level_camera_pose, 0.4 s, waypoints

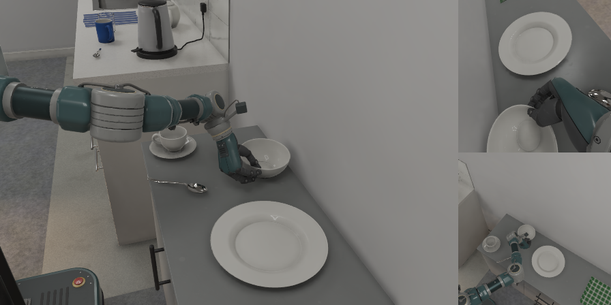R 81 623 866, 71 65 26, -18 53 -83, 0, tips 16 37 123, 21 48 123, 4 56 125, -12 50 121, -28 52 109. Camera 680, 0 54 84, 100 -1 0
R520656466571565526482553417000t500500500i500500500m500500500r500500500l500500500

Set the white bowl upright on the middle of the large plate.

R519645461572565524479554418000t505537479i497484491m501487494r501495497
